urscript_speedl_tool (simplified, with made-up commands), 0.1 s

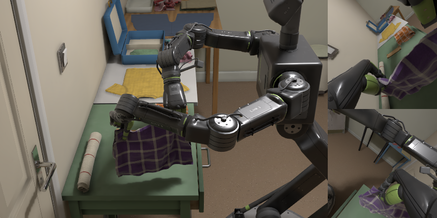R 37 799 1302, 8 100 -2, 8 -3 -100, 0, tips 11 36 124, 18 50 125, 5 51 124, -10 43 56, -22 42 51. L -163 840 1293, -16 98 9, 16 12 -98, 0, tips 14 -37 125, 24 -47 125, 7 -49 126, -10 -43 56, -22 -42 51. Base. Camera 1828, -2 50 87, 100 3 0

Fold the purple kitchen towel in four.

right: speedl(in_tool([-0.004, 0.058, 0.039, 0.04, 0.19, 0.15]), a=5)
right: rq_move(255)
right: set_thumb([0.000, 0.000, 0.000])
right: set_index([0.000, 0.000, 0.000])
right: set_middle([0.000, 0.000, 0.000])
right: set_ring([0.000, 0.000, 0.000])
right: set_little([0.000, 0.000, 0.000])
left: speedl(in_tool([-0.023, 0.024, 0.006, -0.11, -0.24, 0.31]), a=5)
left: rq_move(255)
left: set_thumb([0.000, 0.000, 0.000])
left: set_index([0.000, 0.000, 0.000])
left: set_middle([0.000, 0.000, 0.000])
left: set_ring([0.000, 0.000, 0.000])
left: set_little([0.000, 0.000, 0.000])
set_base([0.000, 0.000, 0.00])
